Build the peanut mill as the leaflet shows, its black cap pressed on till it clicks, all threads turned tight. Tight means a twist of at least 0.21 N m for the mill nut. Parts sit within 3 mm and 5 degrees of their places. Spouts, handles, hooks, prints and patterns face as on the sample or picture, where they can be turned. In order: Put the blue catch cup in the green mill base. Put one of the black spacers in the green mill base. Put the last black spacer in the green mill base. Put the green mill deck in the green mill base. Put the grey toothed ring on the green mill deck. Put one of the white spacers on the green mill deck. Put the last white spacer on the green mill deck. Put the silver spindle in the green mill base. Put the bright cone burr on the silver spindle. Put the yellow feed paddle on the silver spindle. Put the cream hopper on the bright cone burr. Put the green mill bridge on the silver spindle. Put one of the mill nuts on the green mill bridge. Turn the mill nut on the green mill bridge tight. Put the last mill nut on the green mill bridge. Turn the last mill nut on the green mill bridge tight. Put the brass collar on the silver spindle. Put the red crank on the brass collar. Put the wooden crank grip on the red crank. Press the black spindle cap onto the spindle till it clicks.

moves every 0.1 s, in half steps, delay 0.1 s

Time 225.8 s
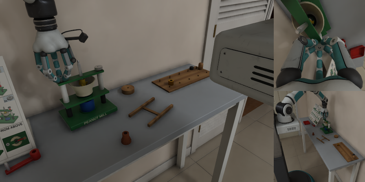C529 R433563393500600500416500446024t500480645i519493646m513515645r489516645l481494646e514447359

R502496500500606500500
R502496500500606500500
R504496500500606500500
R504496500500606502500
R502496500500606502500i488505493m490492494r507489494l513506493
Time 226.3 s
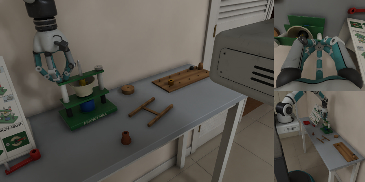C529 R433563393500600500408500539024t500480645i519493646m513515645r489516645l481494646e514447359

R502496500500606500500
R502496500500604500500
R502496500500604500500
R502496500500606500500
R502496500500606500500
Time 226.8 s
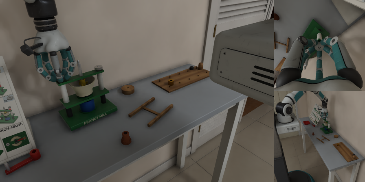C529 R433563393500600499480501598024t500480645i518494645m513515645r489516646l481494646e514447359

R502496500500606500500
R504496500500606502500
R504496502502606502500
R504496500500604500500
R502496500500604500500
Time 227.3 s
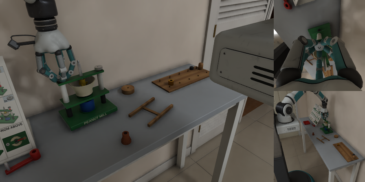C529 R433563393500600500569500572024t500480645i518494645m513516645r488516646l481494646e514446359

R504496500500606500500
R504496500500606500500
R504496500500606500500
R504496500500586500500i488503494m490492494r508488493l513506492
R504496500502546500500
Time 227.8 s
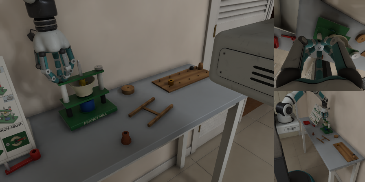C529 R433563393500600500599500489024t500480645i518494645m513516645r488516646l481494646e514447359

Rt500506497i491503495m491494495r506490494l511506493
Rt500504498i493502497m493496496r505492495l509505495
hold
R504496500500498502500t500502499i496501498m496497498r503495497l505503497
R504496500500496502500t500501500i499500500m500499500r500499500l501500500
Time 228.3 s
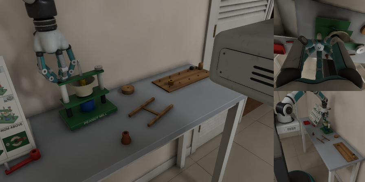C529 R433563393500600500599500484025t500480645i519493646m513516645r488516646l480494646e514446359

R504496500500492500500t500499500i500500499m501500500r500501500l500499500
R502496500500486500500i501500500l500500499
R502498500500466500500t500499499m500501499r500501499l500500499
R504498500500432500500i501499500m500501500r500501500l499500500
R504498500500406500500t500498500i502499500m501502500r499501500l498500500
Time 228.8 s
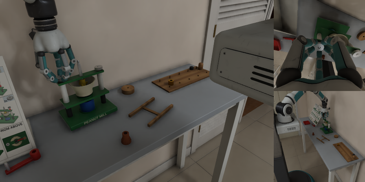C529 R433563393500600500599500512028t500478645i521493646m514517645r487518646l478493646e514446359

R504498500500398500500t500499500i502499499
R504498500500396500500l499500500
R504498498500394500500
R502496500500394500500t500499501i501500501m500501500r499502500l499500500
R502496500500394500500t500498501i501500501
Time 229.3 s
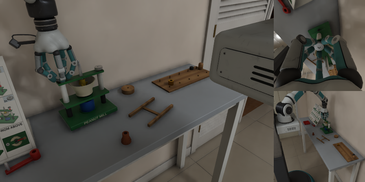C529 R433563393500600500547500588031t500477645i523492645m515519646r486519646l477493646e514446359

R504498500500394500500t500498501i502500501m501502501l499499500
R504498500500394500500
R502498500500396500500t500499501
R502498500500396500500
R504498498500394500500t500499500
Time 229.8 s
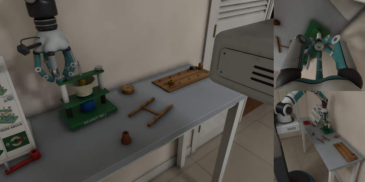C529 R433563393500600500454500589035t500475647i524492646m515520646r485520646l476492646e514447359

R504496500500394500500l499500500
R504496500500394500500
R502498500500394500500
R502498498500396500500
R502498498500396500500
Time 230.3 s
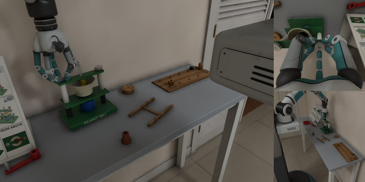C529 R433563393500600500401500513035t500474646i524492646m515520646r485520646l475492646e514447359

R504496500500394500500
R504496500500394500500
R504496500500394500500
R502498500500394500500
R502498500500396500500
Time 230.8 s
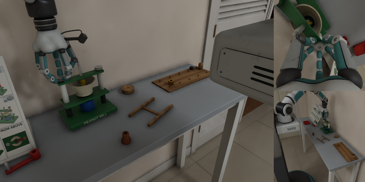C529 R433563393501600500434500425035t500474646i524492646m515520646r485520646l475492646e514447359

R504498500500396500500
R504496500500394502500
R504496500500394502500
R502498500500394500500
R502498498500394500500
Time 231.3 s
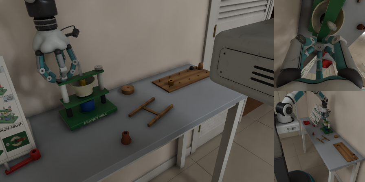C529 R433563393500600500524500403035t500474646i524492646m515520646r485520646l475492646e514447359

R502498498500396500500
R504496500500398502500
R504498500500430500500
R504498500500470500500
hold
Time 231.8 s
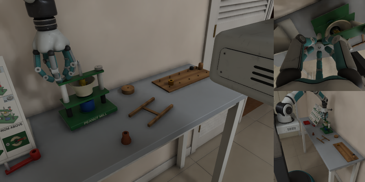C529 R433563393500600500581500442035t500474646i524492646m515520646r485520646l475492646e514447359

hold
R504496500500506500500m499500500
R504496500500510500500t500504500i497501500m497497500r502497500l503501500
R504496500500516502500i496501500r503497500l504501500
R502498500500524502500t500504500m497496500r503497500
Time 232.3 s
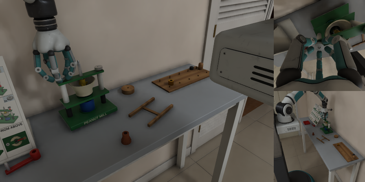C529 R433563393500600500577500436030t500477646i522493646m513519647r486519646l477493646e514446359

R504498500500552500500t500504500i496501500m497496500r503496500l504501500
R504498500500582500500i496501500r500499500l504501500
R502498500500598500500t500501499i498501499m498497498r502497498l503501499
R502498500500604500500t500505497i493502496m493493495r505492495l508503496
R502498500500606500500t500509495i488504493m489488491r509487492l513504492
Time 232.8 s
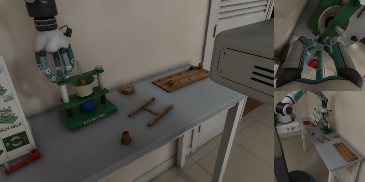C529 R433563393500600500516500401025t500480646i519494646m513516647r488517646l480493646e514447359

R502496500500606500500t500509495i488504493
R502496500500604500500
R502496500500604500500l511505494
R502496500500606500500t500508496m488489492
R502496500502606500500
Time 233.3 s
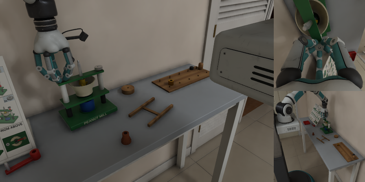C529 R433563393500600499428500431024t500481645i518494645m513515646r489516646l481493645e514447359

R502496500502606500500
R502496500500606500500
R502496502500606502500
R502496502500606502500
R502496502500606500500
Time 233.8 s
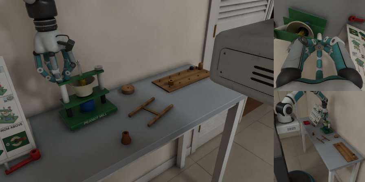C529 R433563393500600500402500520024t500480645i518494645m513515646r489516646l481493645e514447359

R502496502500606500500m488491492r508489493
R504496502500606500500
R504496502500606500500
R504496502500604500500
R504496502502604500500
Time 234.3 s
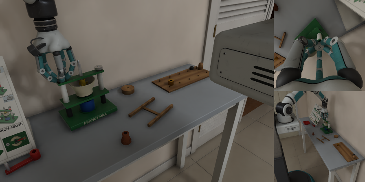C529 R433563393500600499461501592023t500480645i518494645m513515646r489516646l481493646e514447359

R504496502502606500500
R504496500500606500500
R504496502500606502500
R504496502500606502500m487491492r508490493
R504496500500606500500
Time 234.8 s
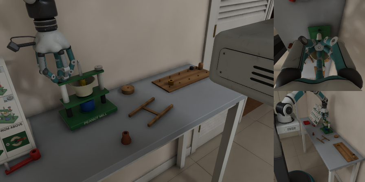C529 R433563393499600500554500584023t500480646i518494645m512515646r488516646l481493646e514446359

R504496500500606500500
R504496500500606500500
R504496500500606500500
R504496500500606500500i490503495r509490493l511507493
R504496500502586500500
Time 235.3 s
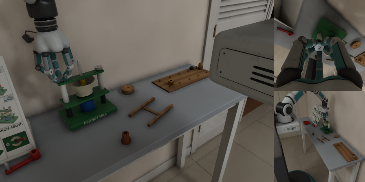C529 R433563393500600500600500503024t500480645i518494645m512516646r488516646l481493646e514447359

R504496500502544500500
R504496500500512500500t500507496i492502496m489492493r508491494l510505494
Rt500505498i494501498m490494495r507493496l507505496
hold
Rt500503499i497501499m494497498r504496498l504503498
R504496498500496500500t500501500i499500500m499499500r501499500l501500500
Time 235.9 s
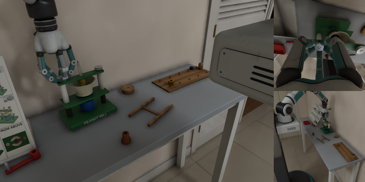C529 R433563393500600500599500483025t500480646i518494646m512516646r488517646l480493646e514447359

R504496498500490500500t500500499i500500499m500500499r500500499l500500499
R504498500500486500500t500499499i500500499m500500499r500500499l500500499
R504498500500466500500i501500499m500501499r500501499l499500499
R504496500500432500500t500499500m501501500r500501500
R502496500500408502500t500498500i502499500m501502500r499502500l498500500
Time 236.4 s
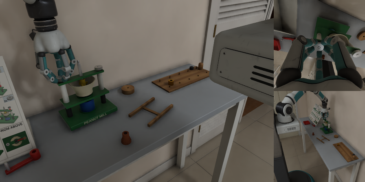C529 R433563393500600500599500512028t500478645i521494646m513517646r487518646l478492645e514447359

R502498500500398502500t500498500m501502500r499502500
R504498500500394500500l499500500
R504498498500394500500t500499500i502499500m501502500l499500500
R504498498500396500500t500498501i502499501r499501501l499500501
R504498500500396500500i502499501m501502501
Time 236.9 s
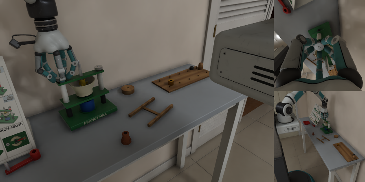C529 R433563393500600500548500588033t500476646i523493646m514520646r486520646l477492646e514446359

R504498500500394500500i502499501l499500501
R502498500500394500500
R502498500500394500500
R504496500500394500500
R504496500500396500500
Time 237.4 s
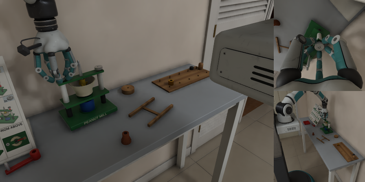C529 R433563393500600500454500589035t500475646i524492646m515521647r485521647l476492647e514447359

R502496500500396500500
R502498500500394500500
R502498500500394500500
R504498500500394500500
R504496500500394500500
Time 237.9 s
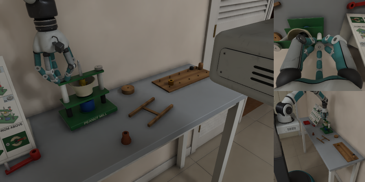C529 R433563393500600500401500513035t500475646i524492646m515521647r485521647l476492647e514447359

R504496498500396500500
R502496498500396500500
R502498500500394500500
R502498500500394500500
R504498500500396500500
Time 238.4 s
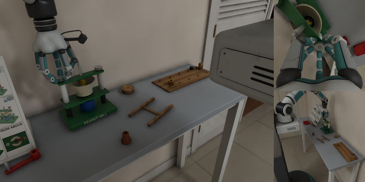C529 R433563393501600500433500426035t500475646i524492646m515521647r485521647l476492647e514447359

R504498500500396502500
R504496500500394502500
R504496500500394500500
R502498498500394500500
R502498498500394500500
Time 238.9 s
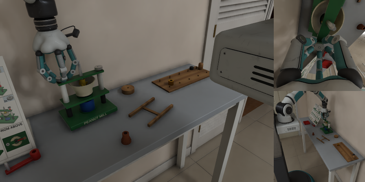C529 R433563393500600500523500403035t500475646i524492646m515521647r485521647l476492647e514447359

R504498500500396500500
R504498500500398500500
R504498500500430500500
R502496500500470502500
hold
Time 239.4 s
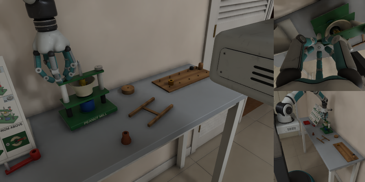C529 R433563393500600500581500441035t500475646i524492646m515521647r485521647l476492647e514447359

hold
hold
hold
R504498498500504500500t500502500i498501500m498497500r502497500l503501500
R506498497500510500500t500505500i496502500m497495500r503495500l505502500
R504498498500516500500i495502500m497495500r504495500
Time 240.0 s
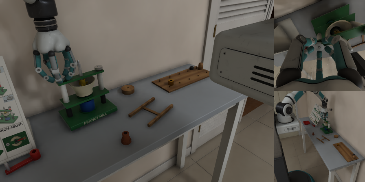C529 R433563393500600500579500438031t500477646i523492647m514519647r486519647l478492647e514446359

R504498500500524500500t500505500i495502500m497496499l505502500
R504498500500552500500t500501499i497501498m498497498r503497498l503501498
R504498500500582500500t500504497i493502496m495494496r505493495l507502496
R504498500500598500500t500506496i491503494m493492494r506490493l511502494
R502498500500604500500t500508496i490503494m492492494r506489493l512502493
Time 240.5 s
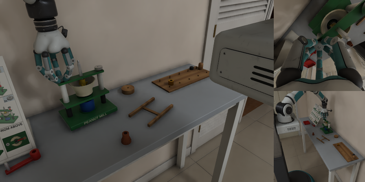C529 R433564393500600500534500406024t500479646i519494646m512515646r489516646l480494646e514447359

R502496502500606500500t500508496i489504494m491491494r507489493l514502493
R504496502500604500500t500509496i488504494m491490494r508488493l514502493
R504496502500604500500i488503494m491490493
R504496502500606500500
R504496502500606500500
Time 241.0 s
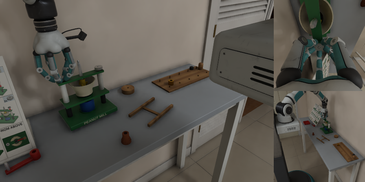C529 R433564393500600500442500418023t500480646i519494645m512515646r489516646l480494646e514447359

R504496502500606500500
R504496500500606500500
R504496500502606500500
R504496500500606500500
R506496501500606500500m490491493l515501493
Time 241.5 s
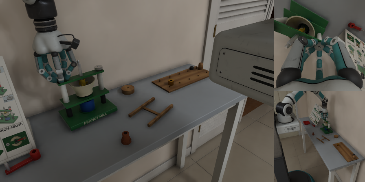C529 R433564393500600500400500501023t500480646i519494645m512515646r489516646l480494646e514447359

R506496501500604500500
R506496499500604500500
R506496499500606500500
R506496499500606500500
R506496499500606500500
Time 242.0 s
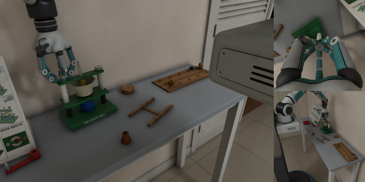C529 R433564393500600500444500583023t500480646i519494645m511515646r489515646l481494646e514447359

R506496499500606500500
R506496497500606500500
R504496498500606500500t500509495i488501494r507488493l514501493
R504496498500604500500
R504496498500604500500
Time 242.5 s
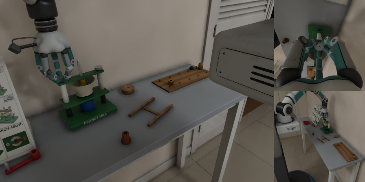C529 R433564393500600500537500593023t500480646i519494645m511515646r489515646l481494646e514447359

R504496498500606500500
R504496498500606500500
R504496498500606502500
R504496498500606502500
R502496498500606500500
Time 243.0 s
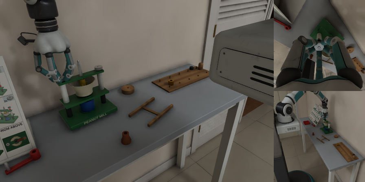C529 R434564393499600500597501522023t500480646i519494645m511515646r489515646l481494646e514446359

R502496500500586500500
R502496500500544500500
R502496500500512500500
hold
Rm491492494r508489493l515501492
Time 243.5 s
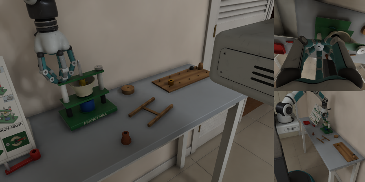C529 R434564393500600500599500484023t500480646i519494645m511515646r488515646l481494646e514447359

Rt500505497i493501497m495496497r504494496l509500496
R502496500500496500500t500501500i499500500m499499500r500499500l501500500
R502496500500490500500t500499500i501500500m500501500r499500500l499500500
R502496500500486500500r500501500
R502498500500468502500t500499499i501499499m501500499r500500499l500500499
R504498498500434502500m501500499r500501499l499500499
R504498500500406500500t500497500i502498500m502501499r500502499l498499500
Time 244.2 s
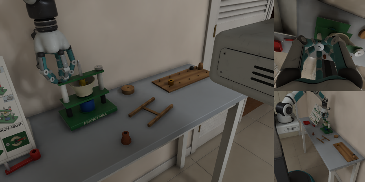C529 R433564393500600500600500503027t500478645i521494645m512517646r486517647l479493646e514446359

R504498500500396500500t500498500i502499500
R504498500500396500500i501500500m501501500
R504496500500396500500m501502500r499501500
R504496500500394500500t500499501i501500501m501502501r498502501l499500501
R504498500500394500500m501502501l498500501
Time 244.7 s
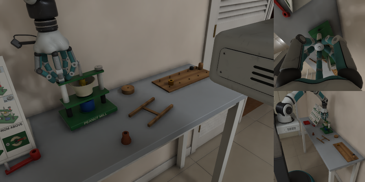C529 R433564393500600500556500583032t500476645i523493645m514519645r486519646l477493646e514447359

R502498500500394500500t500499501i501499501m501502501
R502498498500396500500i501499500
R504498498500396500500r500501500
R504498500500394500500i501500500
R502496500500394500500
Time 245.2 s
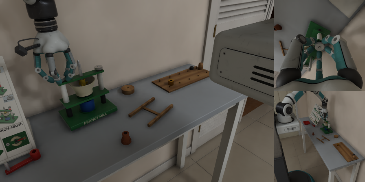C529 R434564393500600500463500593035t500474646i524492646m515521646r485521647l476493647e514447359

R502496500500396500500
R504498500500396500500
R504498500500394500500
R504498500500394500500
R502496500500394500500
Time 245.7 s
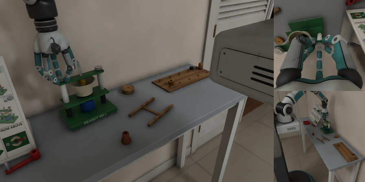C529 R434564393500600500403500523036t500474646i525492646m515521646r485521647l476493647e514447359

R502498500500396500500
R504498498500396500500
R504498498500394500500
R502496500500394500500
R502498500500396500500
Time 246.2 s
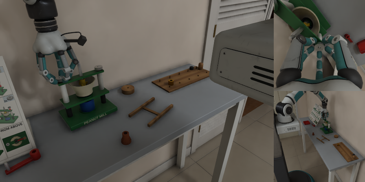C529 R433564393500600500426500433036t500474646i525492646m515521646r485521647l476493647e514447359

R504498500500396500500
R504496500500394500500l500499500
R504496500500394500500
R504498500500396500500
R502498500500396500500
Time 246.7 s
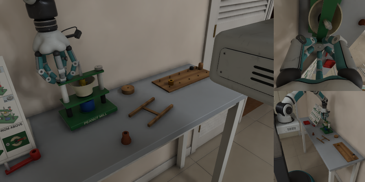C529 R434564393500600500513500401036t500474646i525492646m515521646r485521647l476492647e514447359

R502498500500394500500
R504496498500396500500
R504496498500430500500
R504496500500470502500
hold
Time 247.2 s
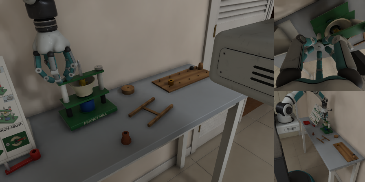C529 R433564393500600500580500440036t500474646i525492646m515521646r485521647l476492647e514447359

hold
hold
hold
R502498500500506500500t500502500i498500500m498498500r502498500l503501500
R502498500500510500500t500506500i495502500m496495500r504495500l506503500
R504498498500516500500t500509500i492503500m495493500r505492500l509503500
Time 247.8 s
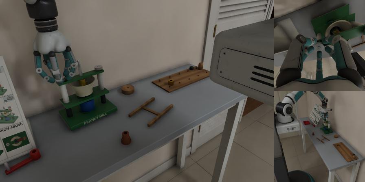C529 R433564393500600500579500439033t500476646i524492646m514520647r486520647l477492647e514447359

R504498498500524500500t500505500i490503500m497496500r503495500l506502500
R504500500500552500500t500500499i495501500r500500499l501500499
R504504500500582500500t500506497i493502496m495493496r505492495l509503495
R504502500500600500500t500512494i487505491m490487491r510485490l518505490
R502500500500602500500t500517492i481508487m487483487r513480487l524507486
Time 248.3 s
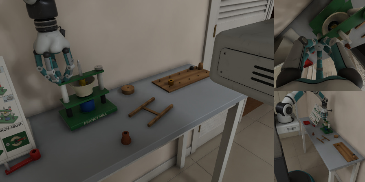C529 R433564393500600500543500410025t500480647i518493647m512515647r488518647l480494647e514447359

R502500500500582500500l523506486
R504500500500554500500t500515492
R504500500500540500500r511480487
R504500500500536500500l522505487
R504500500500536500500
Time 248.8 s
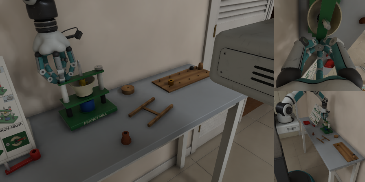C529 R433564393500600500484500401023t500481646i518493646m511515646r489517646l481495647e514447359

R504500500500534500500
R502500500500534500500i482509488r510479487
R502500500500536500500
R504498500500536500500
R504500500500536500500
